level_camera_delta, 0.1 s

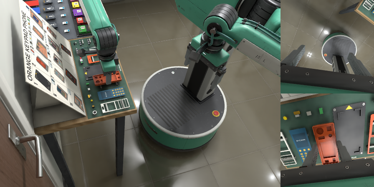R -80 856 705, -1 100 0, -30 -1 95, 47. L 239 642 559, 0 100 0, -61 0 79, 110. Base. Camera 893, 6 81 59, 100 -7 0

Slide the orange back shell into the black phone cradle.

R485497527500500500498 L500500500500500500500 B500500500
